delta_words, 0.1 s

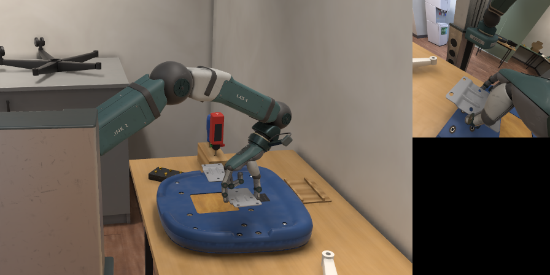R 107 622 1271, 7 95 -29, -97 0 -23, 46, tips 15 6 124, 15 88 125, 6 45 62. Base. Camera 787, 1 34 94, 100 -3 0

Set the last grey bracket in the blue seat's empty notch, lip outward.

R right 15 down 43 away 4 cw 1 close 15t499513500i501487500m500500500 B500500500
